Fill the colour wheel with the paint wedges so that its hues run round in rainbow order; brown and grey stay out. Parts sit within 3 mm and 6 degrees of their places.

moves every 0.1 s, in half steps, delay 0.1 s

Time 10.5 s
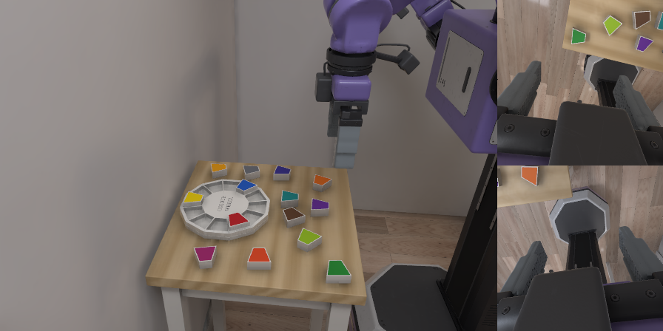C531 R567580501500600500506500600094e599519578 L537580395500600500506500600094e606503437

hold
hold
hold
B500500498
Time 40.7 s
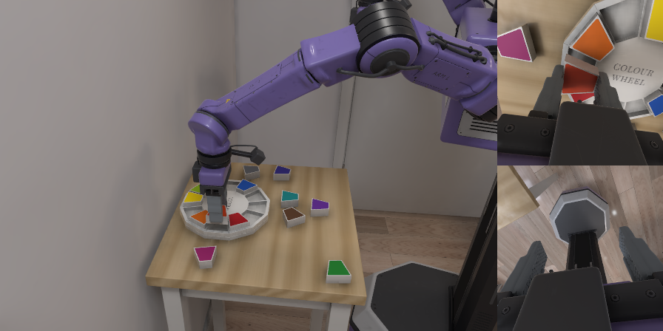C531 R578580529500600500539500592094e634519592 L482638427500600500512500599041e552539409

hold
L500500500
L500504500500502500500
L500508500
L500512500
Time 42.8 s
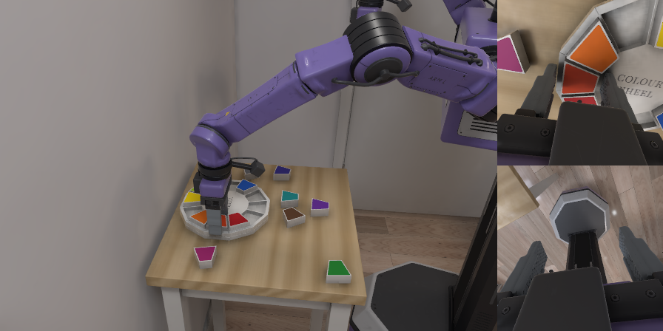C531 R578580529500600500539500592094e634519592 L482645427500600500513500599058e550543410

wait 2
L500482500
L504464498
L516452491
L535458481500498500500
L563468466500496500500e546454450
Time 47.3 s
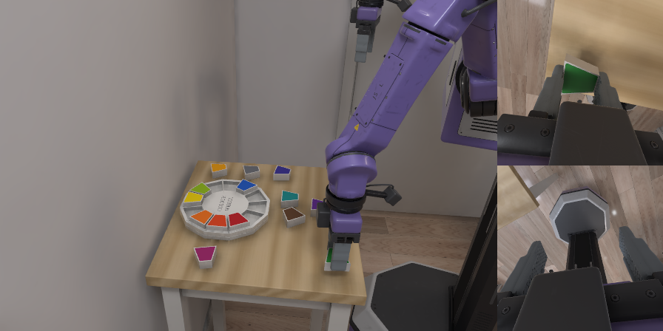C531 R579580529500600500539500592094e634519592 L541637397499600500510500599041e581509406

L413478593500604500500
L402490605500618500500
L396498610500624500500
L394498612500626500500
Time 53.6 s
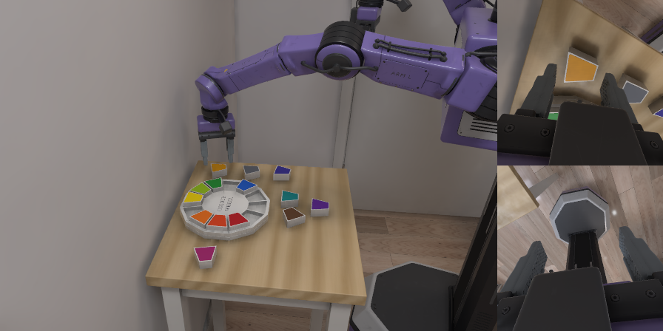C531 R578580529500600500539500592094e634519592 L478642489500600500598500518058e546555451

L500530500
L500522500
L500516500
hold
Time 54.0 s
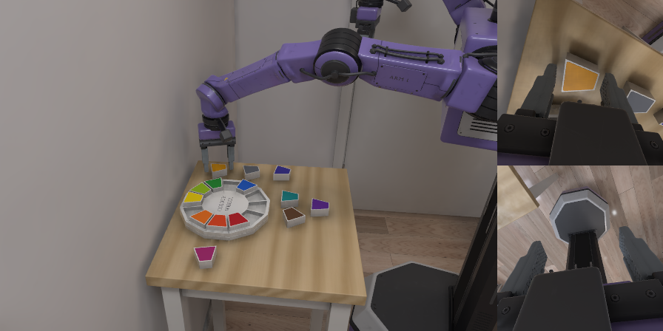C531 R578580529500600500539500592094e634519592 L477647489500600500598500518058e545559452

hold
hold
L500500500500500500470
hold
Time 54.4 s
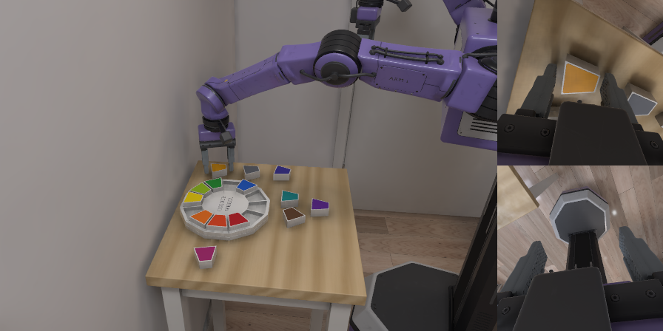C531 R578580529500600500539500592094e634519592 L477647489500600500598500517046e545559452

hold
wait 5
L502498500
hold
hold
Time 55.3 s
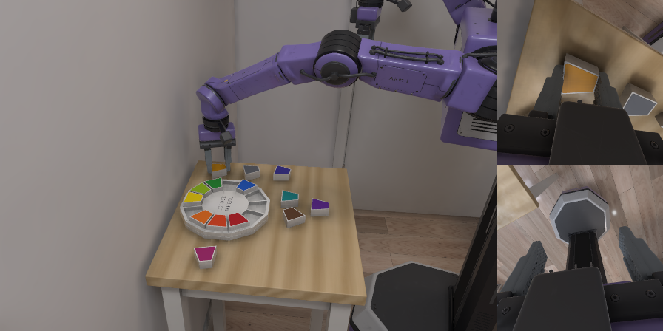C531 R578580529500600500539500592094e634519592 L478647489500600500598500517041e545559452

hold
L500478500
L500456498
L497436484500498500500
L493430466500496500500
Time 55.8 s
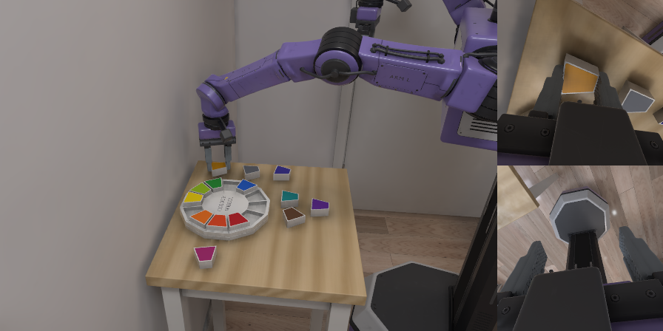C531 R578580529500600500539500592094e634519592 L477643489500600500598500518041e546554451

L486440435500492500500
L481456409500488500500
L478476385500486500500
L475490373500484500500
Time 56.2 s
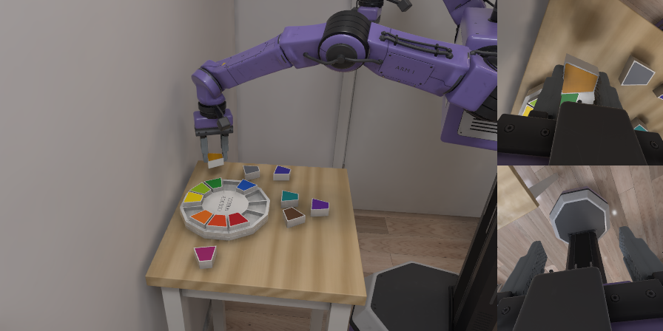C531 R578580530500600500539500592094e634519592 L475634478499600500597501522041e546547442

L473496365500482500500
L471500365500482498500
L473506373500484500500
L476516385500486500500
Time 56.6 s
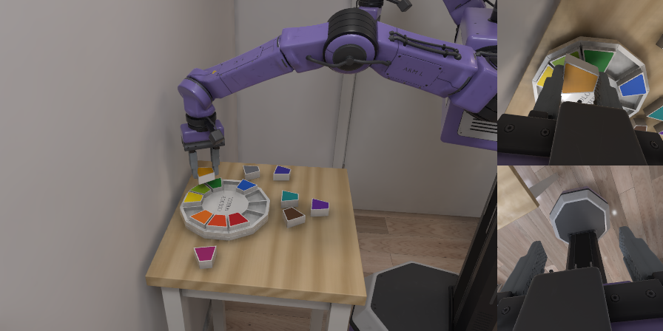C531 R578580529500600500539500592094e634519592 L471633455500600501595500532041e545547431

L481522407498488500500
L486524431498490500500
L491518462
hold
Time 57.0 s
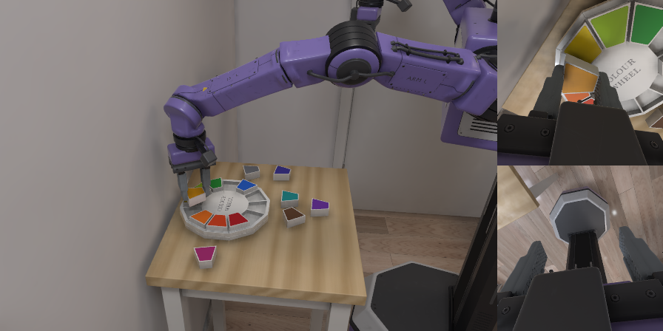C531 R578580529500600500539500592094e634519592 L467637440500600500592500539041e544551426

hold
hold
hold
L500504500500502500500
L500508500
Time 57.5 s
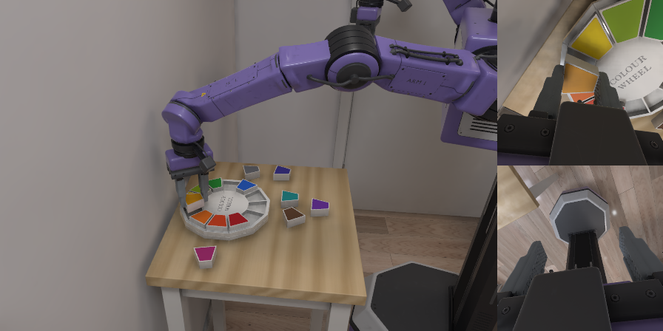C531 R578580529500600500539500592094e634519592 L467637439500600500592500539041e544551426

L500512500
L500512500
L500514500
L500514500
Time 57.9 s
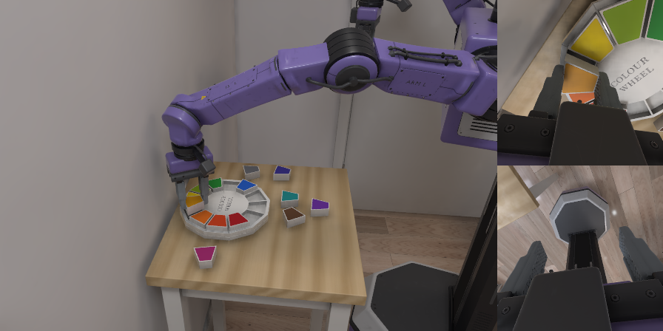C531 R578580529500600500539500592094e634519592 L467640438500600500592500538041e544553426

L500514500
L500514502
L500514502
L502514500
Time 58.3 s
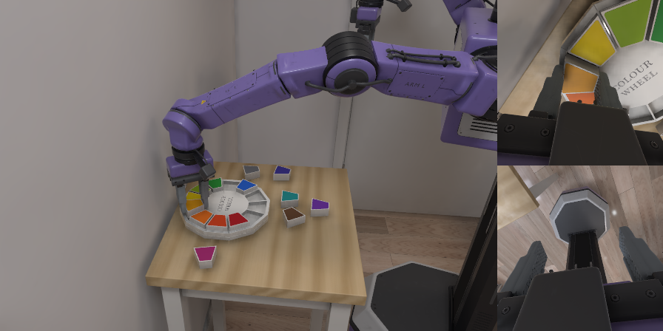C531 R578580529500600500539500592094e634519592 L467642439500600500592500538041e543554426

L502514500
L502512500
hold
L500502500
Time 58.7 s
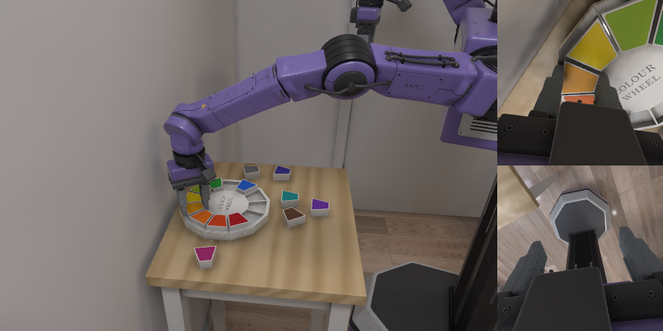C531 R578580529500600500539500592094e634519592 L467644439500600500592500538041e543555427

hold
hold
L500500500500502500517
hold
hold
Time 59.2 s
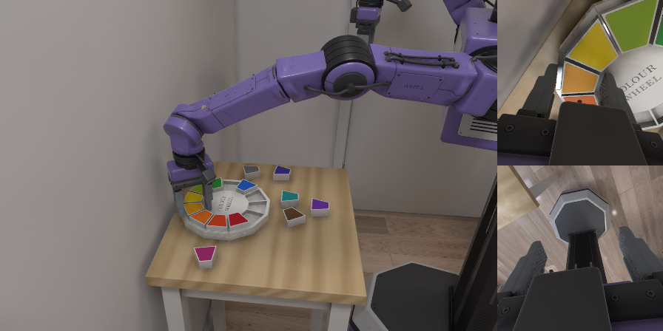C531 R578580529500600500539500592094e634519592 L467644439500600500593500538058e543556427

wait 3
L500480500
L502462498500496500500
L504452486500484500500
L511458468500466500500
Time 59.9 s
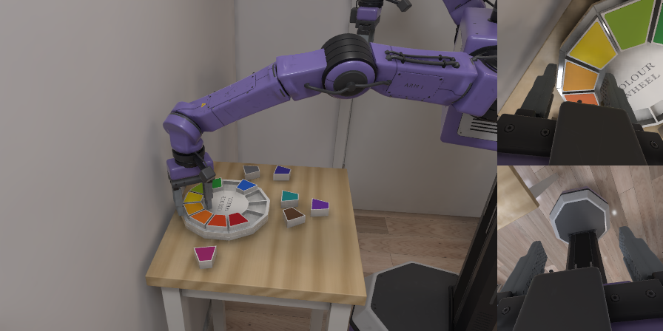C531 R578580529500600500539500592094e634519592 L467641438500600500592500538058e544552426

L518470441500438500500
L523480419502412500500e518460453
L530490395502390500500
L532496385500378500500
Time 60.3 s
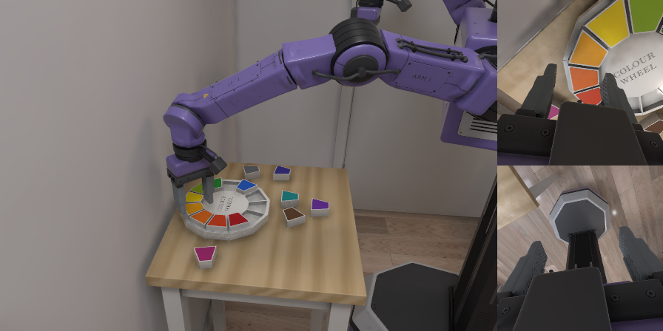C531 R578580530500600500539500592094e634519592 L470636429499600500572500570058e547545419

L534506385500378498500
L532516395500386498500
L525524417500408500500
L518528439500432500500
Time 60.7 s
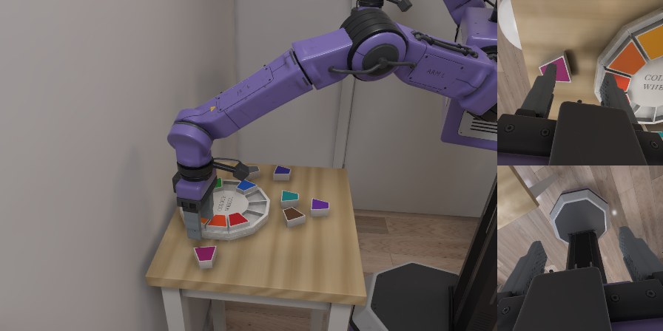C531 R578580529500600500539500592094e634519592 L476637410500600500510500599058e549542413

L511520464500462500500
hold
hold
L500500500
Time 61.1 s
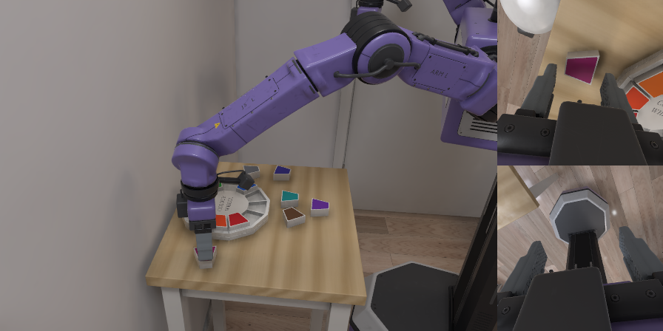C531 R578580529500600500539500592094e634519592 L477640403499600500487500599058e550543412

hold
L500504500
L500516502
L498530502500502500500
L498534502
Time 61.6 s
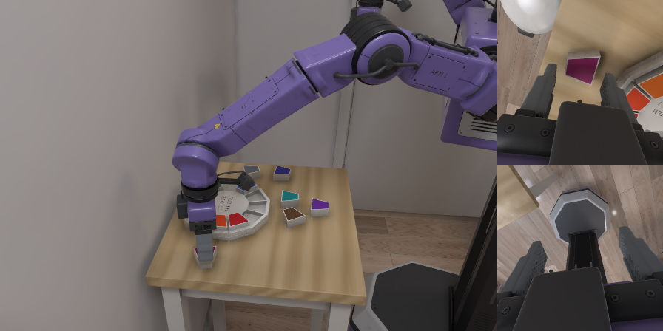C531 R578580529500600500539500592094e634519592 L477642404500600500487500599058e549544412

L498530500
L500522500
L502516500
hold
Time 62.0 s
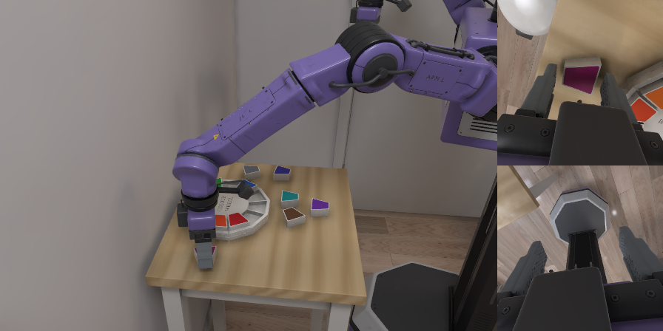C531 R578580529500600500539500592094e634519592 L477647404500600500488500599058e548547412

hold
hold
L500500500500500500470
hold
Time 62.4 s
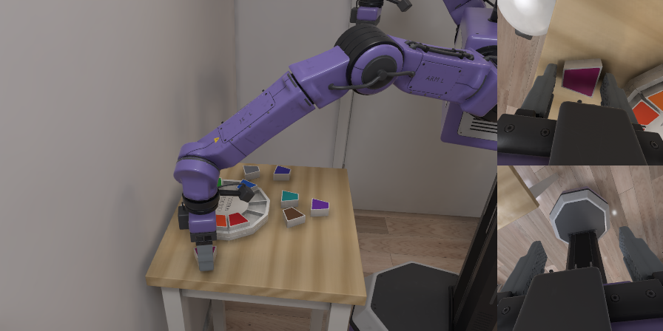C531 R578580529500600500539500592094e634519592 L477648404500600500488500599058e548547412

hold
hold
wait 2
L500478500
L500456500500502500500
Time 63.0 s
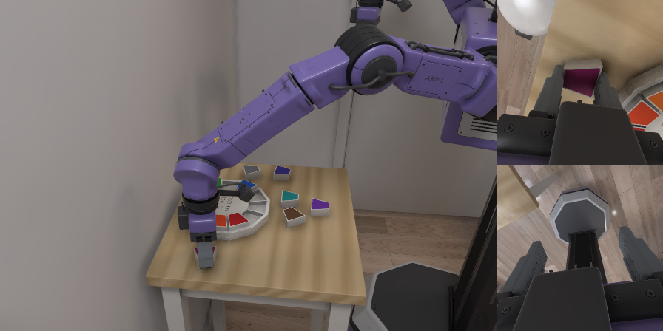C531 R578580529500600500539500592094e634519592 L477648404500600500488500599041e548547412

L504434506500514500500
L513428514500532500500
L521438529500558500500
L529454537498582500500
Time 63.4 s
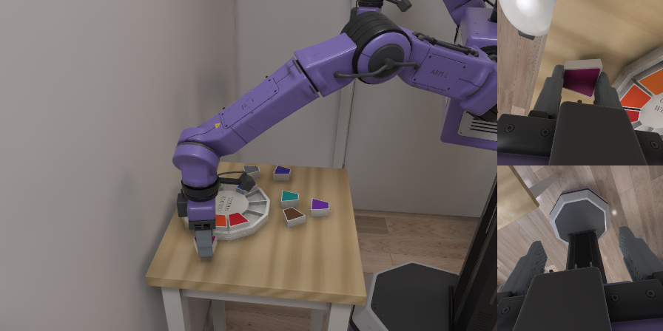C531 R578580529500600500539500592094e634519592 L478637405499600500498500600041e552539411

L536476547498602498500
L540490553498616498500e525474473
L542498558500622498500
L542500558500626498500
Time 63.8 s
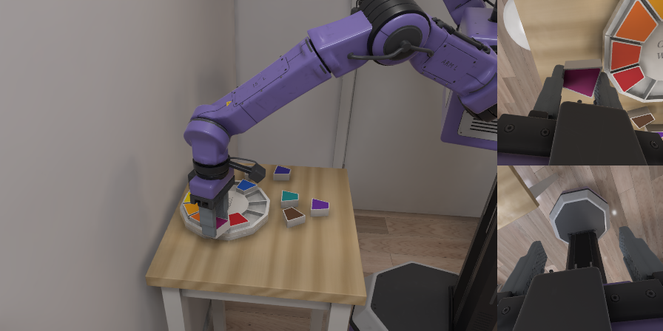C531 R578580529500600500539500592094e634519592 L484633413500600500555501584041e556533407

L542500558500626500500
L544500558500626500500
L544500558500624500500
L542500558500624500500
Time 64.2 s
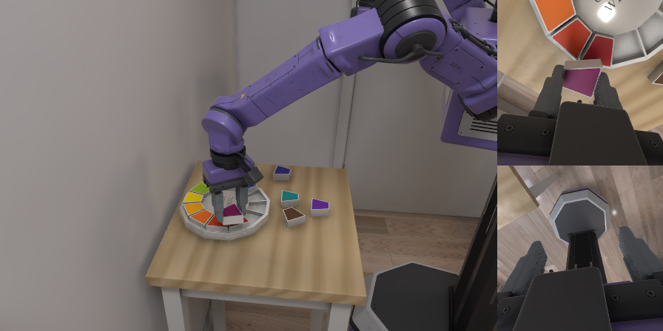C531 R578580529500600500539500592094e634519592 L491633423499600500597501524041e559532403

L540506553500616500500e509514468
L536514547500606500500
L529522537500584498500
L521524529500562498500
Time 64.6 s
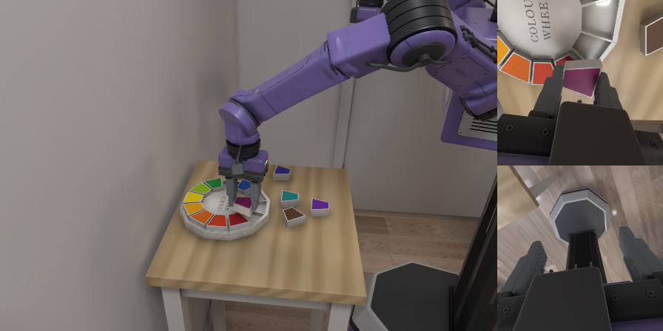C531 R578580529500600500539500592094e634519592 L498634432499600500591501458041e560534398

L511518516500534500500
L506510508
L502502502502504500500
hold
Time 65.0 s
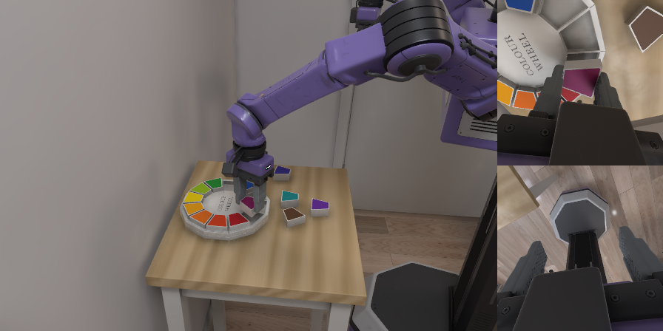C531 R578580529500600500539500592094e634519592 L500637434499600500580500440041e559536398

hold
hold
hold
L500504500
L500508498
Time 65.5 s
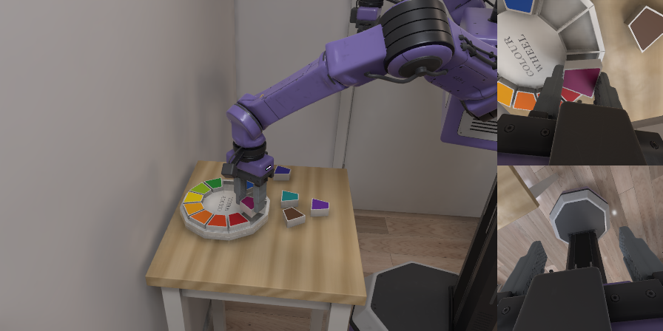C531 R578580529500600500539500592094e634519592 L500637434500600500580500440041e559536398

L500512498498502500500
L500514498
L500514500
L500514500
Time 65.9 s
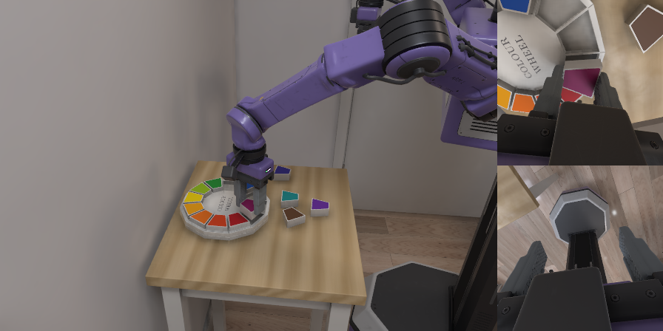C531 R578580529500600500539500592094e634519592 L500640434500600500579500439041e558537398

L500514500
L500514500
L500514500
L500514500
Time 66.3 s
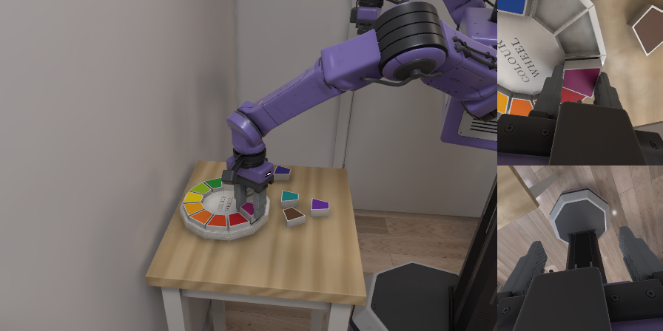C531 R578580529500600500539500592094e634519592 L500642434500600500579500439041e558538399

L500514500
L500512500
hold
hold
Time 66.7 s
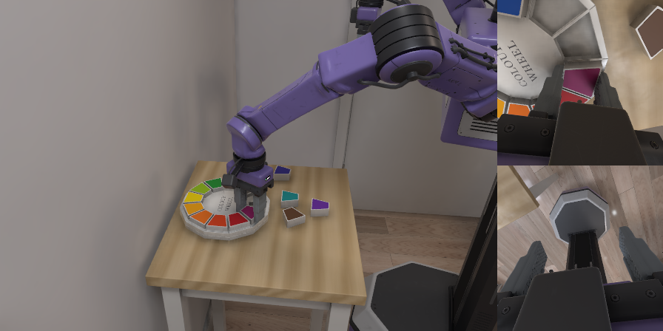C531 R578580529500600500539500592094e634519592 L500644434500600500579500439041e557539400

hold
L502500500500500500517
hold
hold
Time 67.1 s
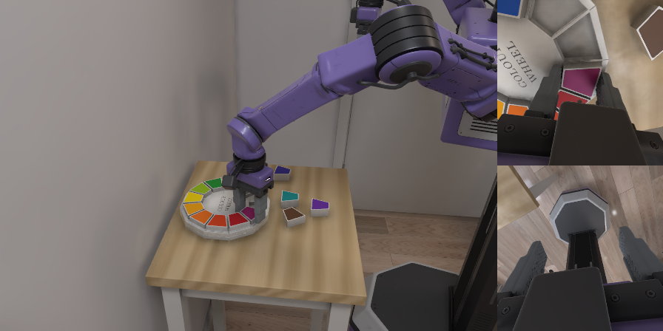C531 R578580529500600500539500592094e634519592 L500645434500600500579500439058e557539399

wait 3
L500482500
L502464500
L516454505500494500500
L538458511500486500500
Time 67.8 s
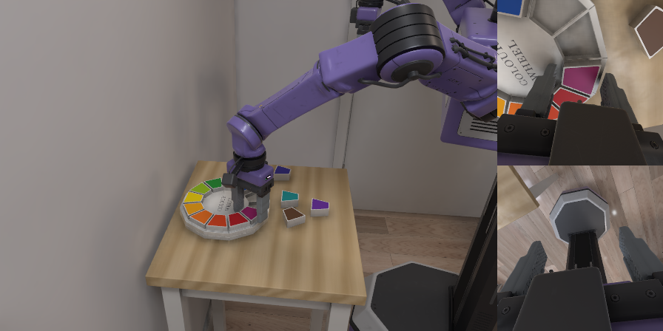C531 R578580529500600500539500592094e634519592 L500641434500600500579500439058e559536398

L571468521500476500500e537456485
L599478528500468500500
L625488534500460500500
L639498537500456500500
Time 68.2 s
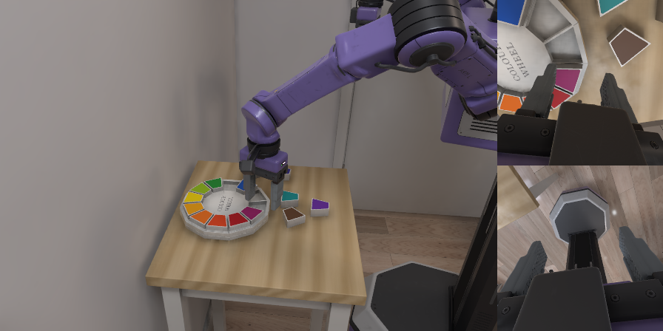C531 R578580529500600500539500592094e634519592 L512636438499600500587501451058e565528397

L639508537500456498500
L629518533500458498500
L603526526500466498500
L575528519500476498500
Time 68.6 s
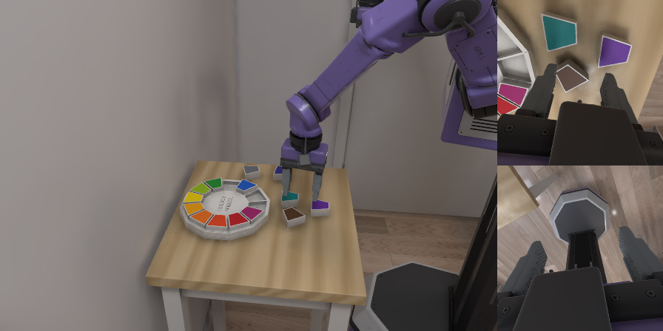C531 R578580529500600500539500592094e634519592 L534637444499600500597501474058e571517405

L544520512500486498500
hold
hold
hold
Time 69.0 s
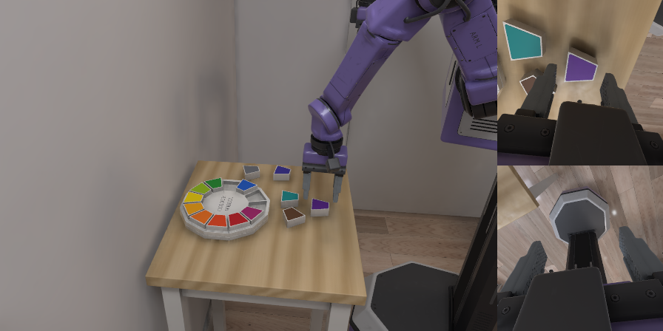C531 R578580529500600500539500592094e634519592 L542640446500600500599500483058e570515409

hold
L500516500e488510500
L500532498500502500500
L500538498
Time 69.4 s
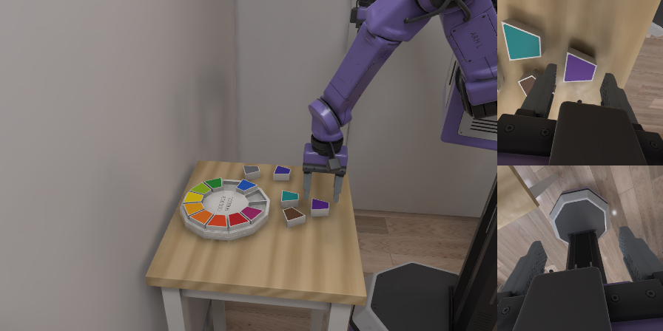C531 R578580529500600500539500592094e634519592 L542642446500600500599500483058e568517410

L498530500
L500520500
L500514500
hold
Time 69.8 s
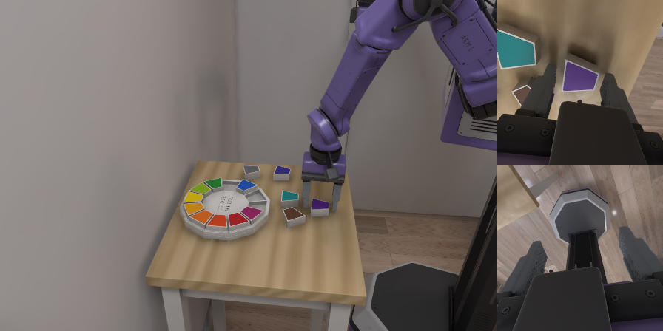C531 R578580529500600500539500592094e634519592 L542647445500600500598500482058e565519412

L500504500
hold
hold
hold
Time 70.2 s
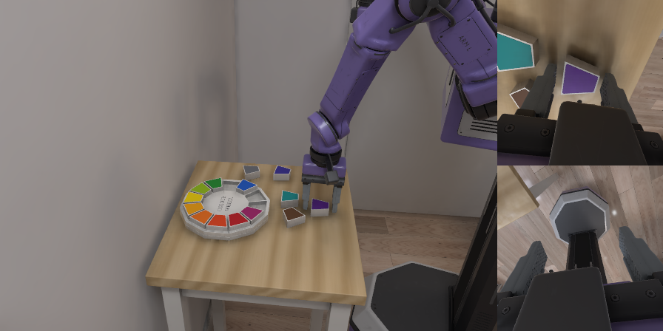C531 R578580529500600500539500592094e634519592 L542648445500600500598500482058e565519413

L500500500500500500470
hold
L500500500
hold
hold
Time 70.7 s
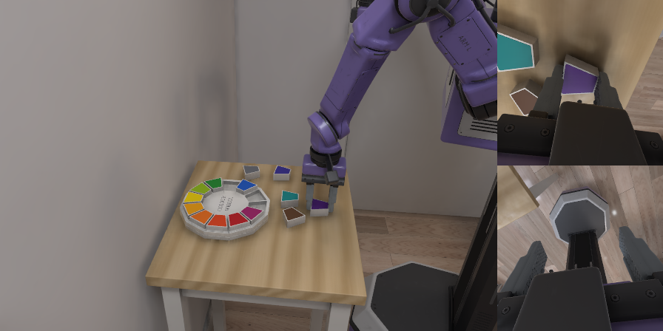C531 R578580529500600500539500592094e634519592 L542648445500600500598500482041e565519413

hold
L500478500
L500456500500498500500
L494436500500484500500
L488430500500468500500
L476440499500440500500
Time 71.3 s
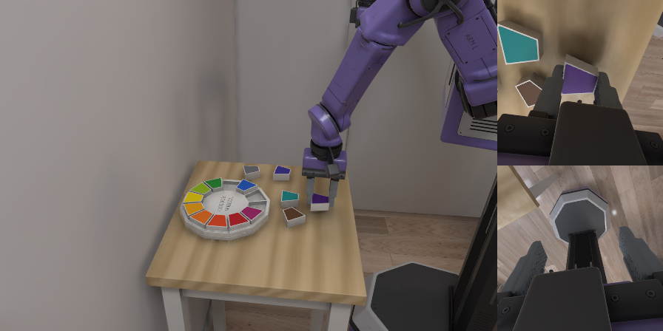C531 R578580529500600500539500592094e634519592 L541640445500600500599500486041e571515409

L464456499500416500500
L456478498500394500500e505482538
L450490498500380500500
L446498498500374500500
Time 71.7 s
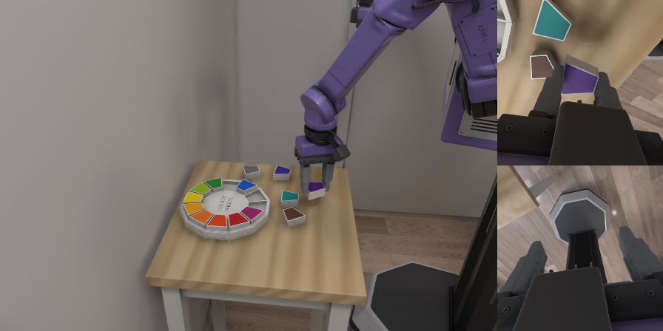C531 R578580529500600500539500592094e634519592 L535633445500600500594500535041e574511414

L444498496500370500500
L446500498502370502500
L446498498502370502500
L446500498500370502500
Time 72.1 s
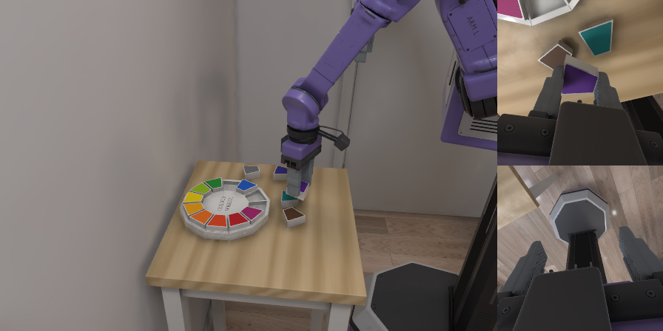C531 R578580529500600500539500592094e634519592 L526633444500600500543500590041e571510425

L446498498500370500500
L446500498500370500500e480514555
L446500498502370500500
L446500496500370502500
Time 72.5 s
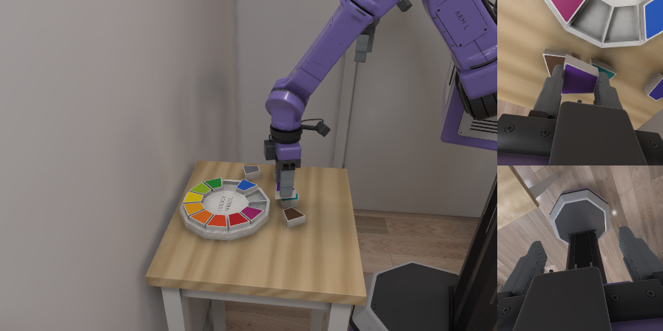C531 R578580529500600500539500592094e634519592 L517633444500600500468500595041e567513435

L448500496500372502500
L450506498500380502500
L454514500500390500500
L464522499500412500500
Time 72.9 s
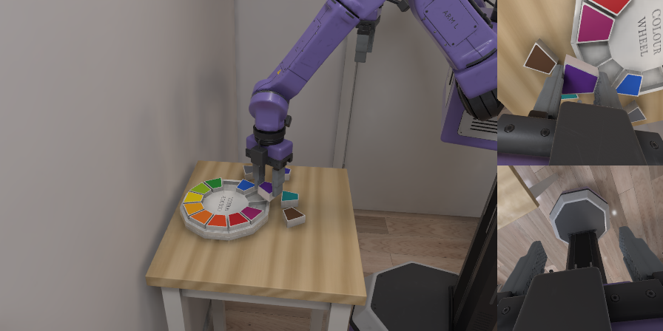C531 R578580529500600500539500592094e634519592 L508634444500600500412500548041e564517444

L474524497500436500500
L486518498500464502500
hold
hold
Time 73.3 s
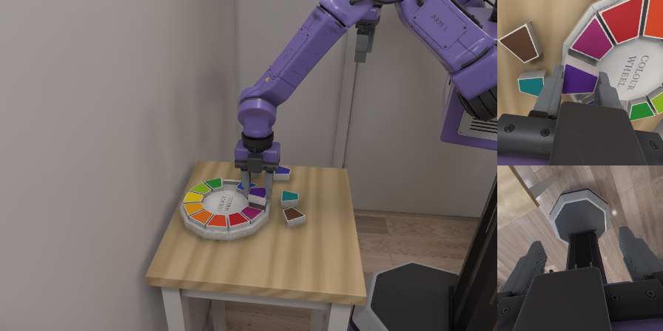C531 R578580529500600500539500592094e634519592 L504637443500600500401500513041e561521448

hold
hold
L500502500
L500504500
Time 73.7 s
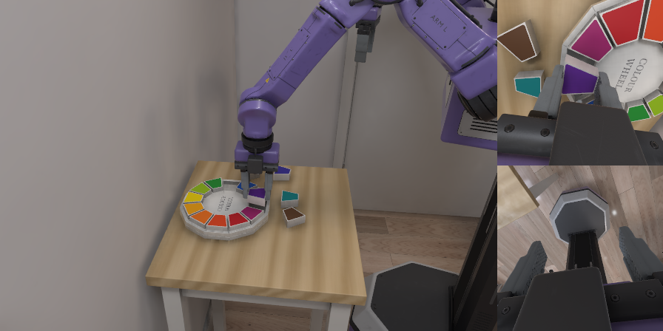C531 R578580529500600500539500592094e634519592 L504637443499600500401500513041e561521448

L502508502
L502512502
L502514500
L500514500
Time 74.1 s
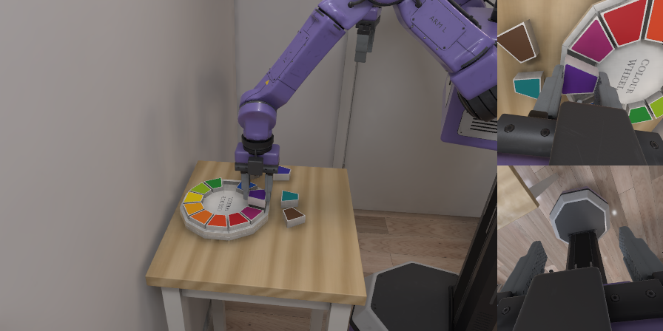C531 R578580529500600500539500592094e634519592 L504639444500600500401500513041e560522448

L500514500
L500514500
L500514500
L500514500
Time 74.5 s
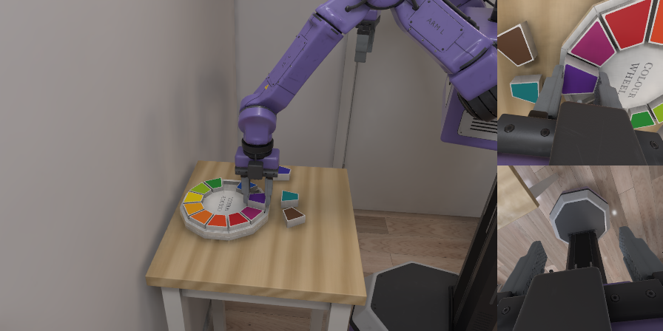C531 R578580529500600500539500592094e634519592 L504642444500600500401500513041e559523448

L500514500
L500514500
L500512500
L500508500
